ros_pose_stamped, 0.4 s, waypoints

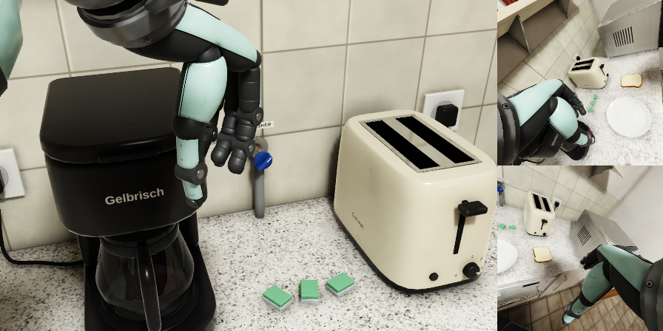R 380 56 1241, 0 0 -100, 100 0 0, 96, tips 15 -12 123, 21 106 124, 4 106 125, -13 107 122. L 373 487 1252, 0 -1 -100, -100 -1 0, 36, tips 17 -6 125, 21 -56 124, 4 -59 121, -13 -56 118. Camera 73 291 1445, 76 44 -48, 49 -87 -2
right_pose: {position: {x: 0.3799, y: 0.0560, z: 1.2405}, orientation: {x: 0.707, y: 0.707, z: -0.001, w: 0.001}}
right_gripper: {position: 0.0960}
right_thumb: {thumb_x: 0.0149, thumb_y: -0.0120, thumb_z: 0.1231}
right_index: {index_x: 0.0211, index_y: 0.1056, index_z: 0.1242}
right_middle: {middle_x: 0.0039, middle_y: 0.1063, middle_z: 0.1253}
right_ring: {ring_x: -0.0126, ring_y: 0.1067, ring_z: 0.1216}
left_pose: {position: {x: 0.3727, y: 0.4871, z: 1.2524}, orientation: {x: 0.709, y: -0.705, z: 0.002, w: 0.004}}
left_gripper: {position: 0.0363}
left_thumb: {thumb_x: 0.0172, thumb_y: -0.0064, thumb_z: 0.1249}
left_index: {index_x: 0.0213, index_y: -0.0565, index_z: 0.1241}
left_middle: {middle_x: 0.0040, middle_y: -0.0589, middle_z: 0.1212}
left_ring: {ring_x: -0.0126, ring_y: -0.0561, ring_z: 0.1175}

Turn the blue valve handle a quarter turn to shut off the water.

right_pose: {position: {x: 0.3798, y: 0.0566, z: 1.2412}, orientation: {x: 0.707, y: 0.707, z: 0.000, w: 0.001}}
left_pose: {position: {x: 0.3725, y: 0.4871, z: 1.2528}, orientation: {x: 0.709, y: -0.705, z: 0.002, w: 0.003}}
left_gripper: {position: 0.0226}
left_thumb: {thumb_x: 0.0172, thumb_y: -0.0063, thumb_z: 0.1249}
left_index: {index_x: 0.0203, index_y: -0.0435, index_z: 0.1181}
left_middle: {middle_x: 0.0048, middle_y: -0.0441, middle_z: 0.1162}
left_ring: {ring_x: -0.0102, ring_y: -0.0354, ring_z: 0.1038}
